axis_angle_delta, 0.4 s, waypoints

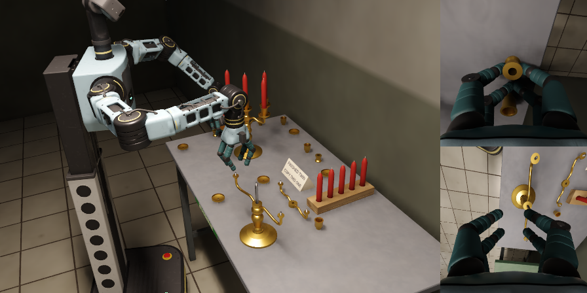R 472 -383 1073, 0 0 -100, 91 42 0, 32, tips 19 -24 131, 19 24 131, -19 25 131, -19 -24 131. L 458 394 780, 0 0 -100, -35 94 0, 14, tips 19 13 130, 19 -17 131, -19 -5 130, -19 5 130. Base. Camera 366 -1599 1828, 4 87 -50, 99 -9 -7

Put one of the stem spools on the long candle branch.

right position: 0.0 0.0 0.0; gripper: 3.2; index: 0.0 0.1 0.0; middle: 0.0 0.0 0.0; ring: 0.0 0.0 0.0
left position: -0.2 -0.2 6.2; gripper: 0.0; thumb: 0.0 -1.1 -0.5; index: 0.0 1.8 -0.8; middle: 0.0 1.6 -0.9; ring: 0.0 -1.6 -0.9
base: 0.0 0.0 0.0
